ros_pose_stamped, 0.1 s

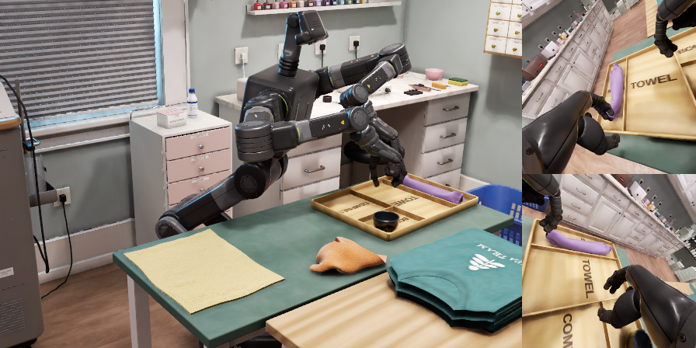R 457 -249 88, 3 1 -100, 91 42 4, 36, tips 15 21 124, 24 72 125, 6 72 126, -10 40 66, -21 39 59. L 409 -47 86, 4 0 -100, -100 -2 -4, 35, tips 15 -22 124, 23 -72 125, 6 -72 125, -10 -40 66, -21 -39 59. Base. Camera 756 -1995 738, -35 87 -34, 93 37 1
right_pose: {position: {x: 0.4567, y: -0.2490, z: 0.0881}, orientation: {x: 0.538, y: 0.843, z: 0.015, w: 0.010}}
right_gripper: {position: 0.0356}
right_thumb: {thumb_x: 0.0150, thumb_y: 0.0212, thumb_z: 0.1244}
right_index: {index_x: 0.0236, index_y: 0.0718, index_z: 0.1254}
right_middle: {middle_x: 0.0061, middle_y: 0.0719, middle_z: 0.1255}
right_ring: {ring_x: -0.0099, ring_y: 0.0404, ring_z: 0.0659}
right_little: {little_x: -0.0213, little_y: 0.0391, little_z: 0.0594}
left_pose: {position: {x: 0.4090, y: -0.0465, z: 0.0864}, orientation: {x: -0.713, y: 0.700, z: -0.014, w: 0.012}}
left_gripper: {position: 0.0354}
left_thumb: {thumb_x: 0.0146, thumb_y: -0.0216, thumb_z: 0.1240}
left_index: {index_x: 0.0235, index_y: -0.0720, index_z: 0.1254}
left_middle: {middle_x: 0.0064, middle_y: -0.0720, middle_z: 0.1253}
left_ring: {ring_x: -0.0100, ring_y: -0.0398, ring_z: 0.0663}
left_little: {little_x: -0.0215, little_y: -0.0393, little_z: 0.0593}
base: {forward: 0.0000, left: 0.0000, turn_left: 0.000}

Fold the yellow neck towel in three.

right_pose: {position: {x: 0.4570, y: -0.2479, z: 0.0883}, orientation: {x: 0.538, y: 0.843, z: 0.015, w: 0.010}}
right_thumb: {thumb_x: 0.0145, thumb_y: 0.0207, thumb_z: 0.1249}
right_middle: {middle_x: 0.0057, middle_y: 0.0725, middle_z: 0.1257}
right_ring: {ring_x: -0.0100, ring_y: 0.0405, ring_z: 0.0653}
right_little: {little_x: -0.0211, little_y: 0.0390, little_z: 0.0594}
left_pose: {position: {x: 0.4092, y: -0.0451, z: 0.0864}, orientation: {x: -0.713, y: 0.700, z: -0.014, w: 0.012}}
left_gripper: {position: 0.0358}
left_thumb: {thumb_x: 0.0148, thumb_y: -0.0208, thumb_z: 0.1248}
left_middle: {middle_x: 0.0064, middle_y: -0.0721, middle_z: 0.1249}
left_ring: {ring_x: -0.0101, ring_y: -0.0398, ring_z: 0.0664}
left_little: {little_x: -0.0213, little_y: -0.0393, little_z: 0.0593}
base: {forward: -0.0040, left: -0.0155, turn_left: -0.036}
